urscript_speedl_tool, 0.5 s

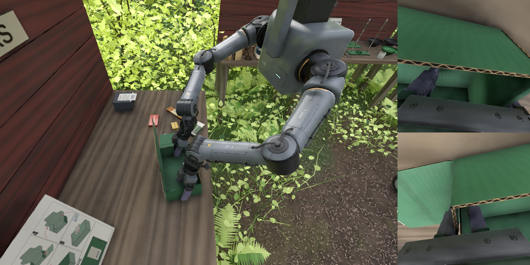R -107 828 659, -35 93 -9, 24 0 -97, 25. L -60 830 448, -31 93 -19, 28 -11 -96, 94. Base. Camera 855, 1 72 70, 100 -2 0

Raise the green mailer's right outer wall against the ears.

speedl(in_tool([0.033, 0.085, -0.079, 0.00, 0.00, -0.01]), a=5) # right
rq_move(188) # right
speedl(in_tool([0.014, -0.004, 0.016, -0.01, 0.01, 0.01]), a=5) # left
rq_move(0) # left
set_base([0.000, 0.000, 0.000])
